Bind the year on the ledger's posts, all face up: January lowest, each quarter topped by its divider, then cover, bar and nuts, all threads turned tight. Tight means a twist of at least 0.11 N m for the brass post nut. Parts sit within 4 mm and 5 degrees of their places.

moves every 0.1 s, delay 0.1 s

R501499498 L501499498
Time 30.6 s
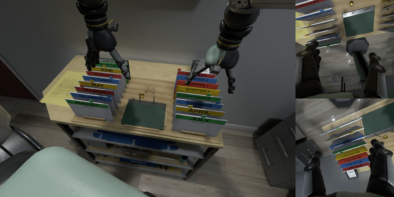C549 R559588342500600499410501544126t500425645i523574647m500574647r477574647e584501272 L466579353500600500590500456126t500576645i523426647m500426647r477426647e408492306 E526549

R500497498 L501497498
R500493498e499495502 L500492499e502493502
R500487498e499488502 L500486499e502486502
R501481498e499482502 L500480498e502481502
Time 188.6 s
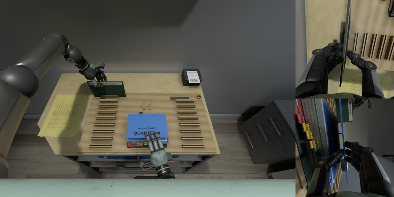C555 R506671310471510595500401511000t500490645i523508646m500507646r477507647e591632227 L432661391530595509502509400009t500515645i523487646m500488647r477488646e410575314 E500555

R499500502486500494500i500501500m500501500r500501500 Lt500495500i500505500m500506500r500505500
R499500503486500494500t500496500i500505500m500505500r500506500 Lt500495500i500505500r500505500
R500501503485500494500t500492500i500509500m500509500r500509500 Lt500500499i500505500m500501499r500504500
R499501502485500494500t500491500i500507500m500507500r500507500e499502508 Lt500493497i500502499m500505498r500503499
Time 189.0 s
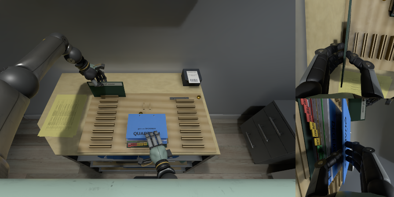C555 R506672311473533590492406532003t500489644i523510646m500509646r477509646e594630228 L432661391530595510502510400001t500511645i523492647m500493648r477492647e410575314 E500555

R499501501487500495500t500494500 Lt500481490i500508496m500512495r500509495
R499500495492500497500t500496500 L500494498t500470482i500513493m500517492r500515492
R500499487 L500488498t500468479i500515492m500519490r500517491
R501498481 L501481498i500516492
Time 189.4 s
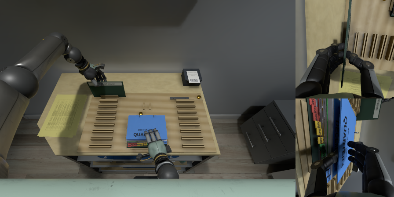C555 R505673311475551582485414549018t500480645i523516646m500516646r477516646e594631229 L432661391530595509502509400000t500509645i523493646m500494647r477494646e409574313 E500555

R503495481500499501500t500500501 L502477497501500500500
R512491492497495503500t500501500 L507477497506501497500t500470480
R523489506494491506500t500502500 L512480496510502494500
R534490519492489506500t500502500 L514486494513503492500
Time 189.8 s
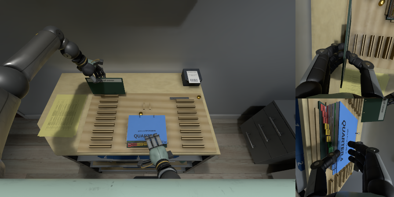C555 R507671305472553580485415551019t500480645i523517646m500516646r477516646e599628227 L433652391531594513501514401000t500509644i523493646m500494647r477494646e402574310 E500555

R543492527490489504500t500502500e570444545 L517489493516504491500e464517467
R545492529488490502500 L517492490516504491500
R545491529487491500500 L517493487516504491500
R545488528486493498500 L517495484517504491500
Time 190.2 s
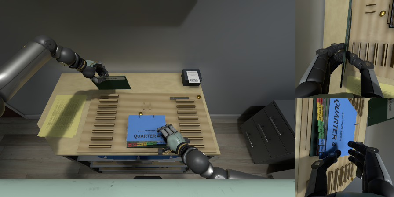C555 R523667315457561566482422560017t500482645i523517646m500516647r477516646e626607242 L440647389543585531499534406000t500509644i523493646m500494647r477494646e386581296 E500555

R544484527485494497500 L518496483518503491500
R544480527483495496500 L520499480518503492500
R542477525481496494500 L521501479518503493500
R542472524480497493500 L523504477518502494500
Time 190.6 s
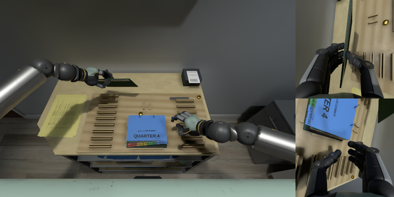C555 R542662326454575547473437573016t500482645i523517646m500516646r477516646e638585253 L448646382555569548500557418000t500509644i523493646m500494647r477494646e377588280 E500555

R539469521480499493500 L524506474519501494500
R531471515483500493500 L525507471519499495500
R523475511486500494500 L526508467519498495500
R516481507490500496500 L527509462519498496500
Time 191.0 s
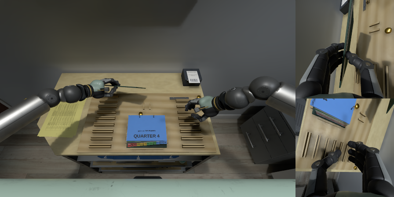C555 R558650334462589524466462586016t500482645i523517646m500516646r477516646e637577265 L459648371560549563504577436000t500508644i523493646m500494647r477494646e373595264 E500555

R509487504494500497500 L528509460519497497500e509524471
R504493501497500498500 L529509458519495498500e515528471
L531511455518494498500e522533469
L529511455517493499500
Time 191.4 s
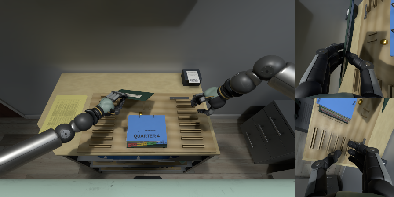C555 R563645337466593515464473589016t500482645i523517646m500516646r477516646e635576271 L471652354559527576510591460000t500508644i523493646m500494647r477494646e376606250 E500555

L529511455516492500500
L529512455514491501500
L528513454513490502500
L526512453512489502500
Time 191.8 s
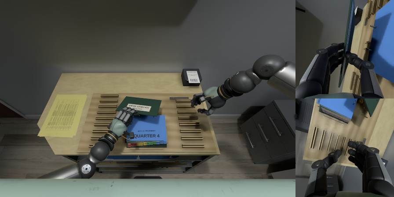C555 R563645337466593514464473589016t500482645i523517646m500516646r477516646e635576272 L484658335550509586513598482000t500508644i523493646m500494647r477494646e389620236 E500555

L523513453512489503500t500471482i500517491r500517491
L517512460510491503500e539515475
L512511469508492503500e532510482
L507509481506494502500
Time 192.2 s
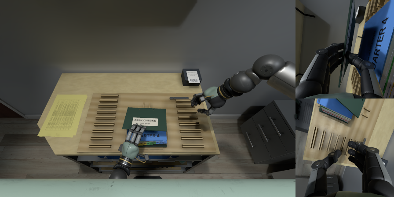C555 R563645337466593515464473589016t500482645i523517646m500516646r477516646e634576272 L493663316536495593510599501000t500508644i523493646m500494647r477494646e407629222 E500555

L503507490504496501500
L500503496
hold
hold
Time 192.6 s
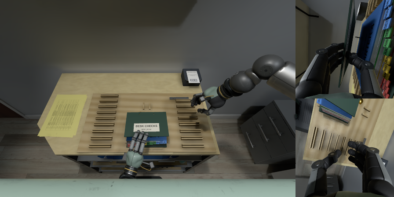C555 R563645337466593514464473589016t500482645i523517646m500516646r477516646e634576272 L495666310530490595508599508000t500508644i523493646m500494647r477494646e415631217 E500555

hold
hold
R498499499 L498500500
hold
hold
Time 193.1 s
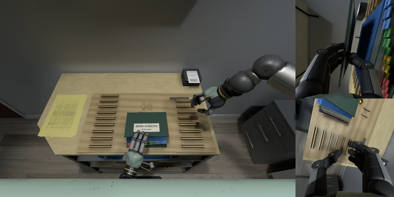C555 R563645337466593514464473589016t500482645i523517646m500516646r477516646e634576272 L495666310530490595508599508000t500508644i523493646m500494647r477494646e415631217 E500555

hold
L499501500501500501500
L499504500502501501500
L499505499
L499505499501500500500
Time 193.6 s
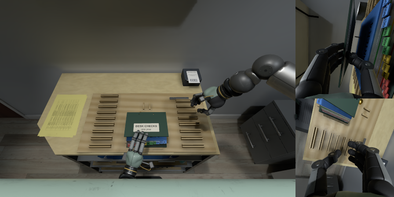C555 R563645337466593514464473589016t500482645i523517646m500516646r477516646e634576272 L495667311531490595507599509000t500508644i523493646m500494647r477494646e415632218 E500555

L499505499
L499505499
hold
hold
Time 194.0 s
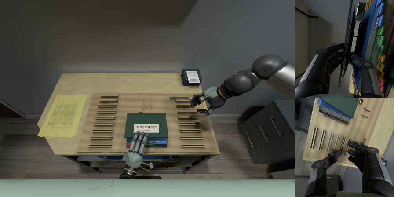C555 R563645337466593514464473589016t500482645i523517646m500516646r477516646e634576272 L495670311531489595507599509000t500508644i523493646m500494647r477494646e417632218 E500555

hold
L499500500493500502500t500485493i500509496m500510496r500509496
L499500501487500505500t500499500i500501500m500501500r500501500
L499499500484500506500t500501500i500499500m500499500r500499500
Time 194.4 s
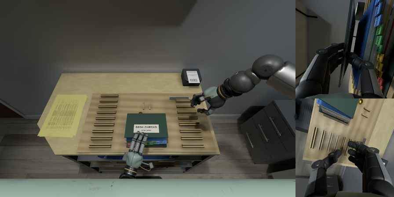C555 R563645337466593514464473589016t500482645i523517646m500516646r477516646e634576272 L495670311531497595504600502000t500509644i523493646m500493647r477494647e413631218 E500555

L499500500484500506500
L500500502484500506500t500500499i500499499m500499499r500499499
R499499499 L500500503484500506500t500500499
L500501503484500506500t500504500i500495500m500495500r500495500
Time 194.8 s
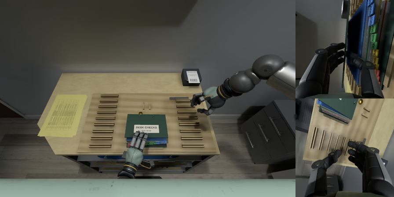C555 R563645337466593515464473589016t500482645i523517646m500516646r477516646e635576272 L495671311530520593496598481001t500511645i523491646m500492647r477492647e409629218 E500555

L501501503485500505500t500508500i500493500m500490500r500492500
R499499499 L501501503485500505500t500510500m500493499e502503507
L501500501485500505500t500509500
L500499495491500504500m500499500
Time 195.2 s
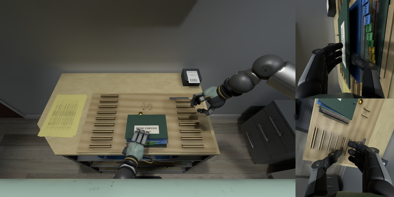C555 R563645337466593514464473589016t500482645i523517646m500516646r477516646e634576272 L495672313528543586487590458015t500518645i523486646m500485647r477486646e408629219 E500555

L499499488497500501500t500503500
L499499482
L498497481500501500500t500501500
L494492488501506502500t500500501
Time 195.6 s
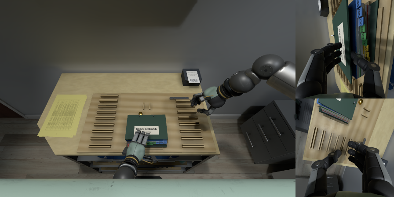C555 R563645337466593514464473589016t500482645i523517646m500516646r477516646e634576272 L496672307526552581484586451022t500523645i523484646m500484647r477484646e408628215 E500555

L489489498503512505500t500497500
L483490508504517508500t500495500
L480494514504520509500
L478497516504521511500
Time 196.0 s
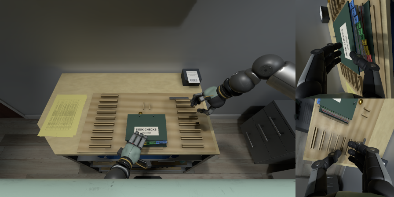C555 R563645337466593515464473589016t500482645i523517646m500516646r477516646e634576273 L492669307536551578471586458020t500521645i523484646m500484647r477484646e396624221 E500555

L478497516504521512500
L477496517504521512500
L477496517503521512500
L477495517503521513500
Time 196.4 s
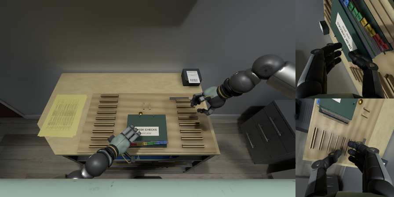C555 R563645337466593514464473589016t500482645i523517646m500516646r477516646e635576272 L483667314550554568445580476017t500518645i523484646m500484647r477484646e378610235 E500555

L476493516503520513500
L475492516502520513500
L474491516501520514500
L474490515501520515500
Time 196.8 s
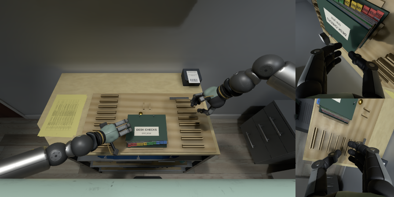C555 R563645337466593514464473589016t500482645i523517646m500516646r477516646e635576272 L471665323557563552425566503017t500518645i523484646m500484647r477484646e366591249 E500555

L474488515501519515500
L473486514500519514500
L473484513499519514500
L472482513499519515500
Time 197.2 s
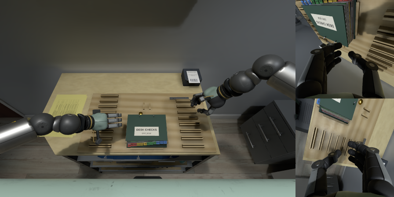C555 R563645337466593514464473589016t500482645i523517646m500516646r477516646e635576272 L461660329556573539417550524017t500518645i523484646m500484647r477484646e364584255 E500555

L471481513500519516500
L470480512499519516500
L471479510499518515500
L476480508499516513500e505489523
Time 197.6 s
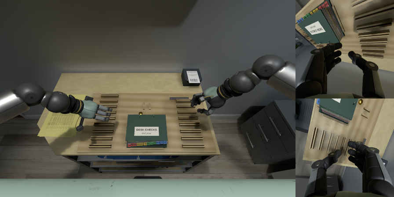C555 R563645337466593514464473589016t500482645i523517646m500516646r477516646e635576272 L447652335546585524418531548017t500518645i523484646m500484647r477484646e364578263 E500555

L481484505498513510500
L487488504499509508500
L492493502500505505500
L496496500500503503500
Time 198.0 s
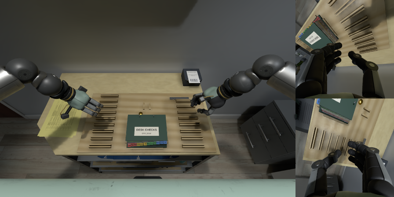C555 R563645337466593514464473589016t500482645i523517646m500516646r477516646e635576271 L438645338536592515425519563017t500518645i523484646m500484647r477484646e365574271 E500555

L499498499500501501500
hold
hold
hold
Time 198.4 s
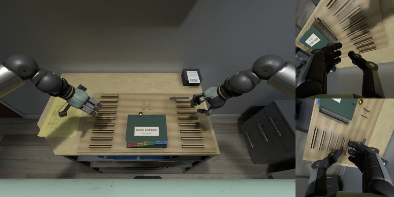C555 R563645337466593514464473589016t500482645i523517646m500516646r477516646e635576271 L437645338534593514426518564017t500518645i523484646m500484647r477484646e366574272 E500555

hold
L501500499
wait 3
R500501499 L500501499
R500508499e500506502 L500508499e502510502
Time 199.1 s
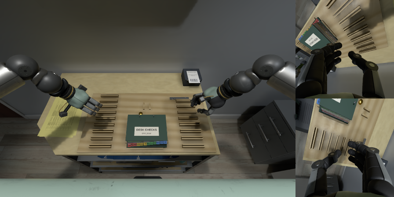C555 R563645337466593514464473589016t500482645i523517646m500516646r477516646e635576271 L437645338534593514426518564017t500518645i523484646m500484647r477484646e366574272 E500555

R500516499e500515502 L500516499e502519502
R500522499e499522502 L500522499e501523502
R500526499e499524501 L501526499e501524502
R500525499e499524501 L500525499500500500500e501524502
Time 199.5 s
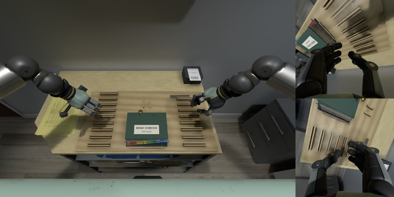C555 R563646337466593514464473589016t500482645i523517646m500516646r477516646e635574272 L437646338534593514426518564017t500518645i523484646m500484647r477484646e366573272 E500555

R500521498e499523501 L500521499e501523502
R500516498e499522502 L500516498e501522502
R500509499e499515502 L500508498e501515502
hold
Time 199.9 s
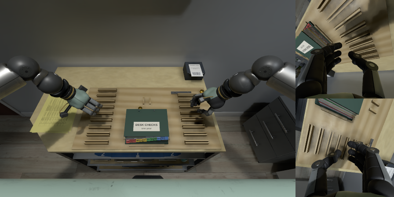C555 R563645337466593514464473589016t500482645i523517646m500516646r477516646e635574271 L437645338534593514426518564017t500518645i523484646m500484647r477484646e366573272 E500555

R500499499
L500500499
hold
Rt500499500m500501500r500501500
R497503506498502501500t500496500i500504500m500504500r500504500
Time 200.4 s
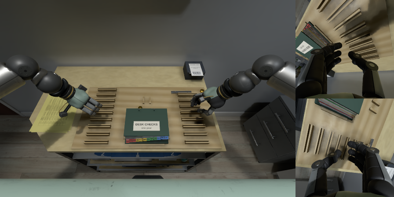C555 R563645337466593514464473589016t500482645i523517646m500516646r477516646e635575272 L437645338534593514426518564017t500518645i523484646m500484647r477484646e366574272 E500555

R492509517496505503500t500494500i500506500m500506500r500506500
R485515530493508505500e479510530
R481519539492510505500e472509538
R480521544492510503500e465511541
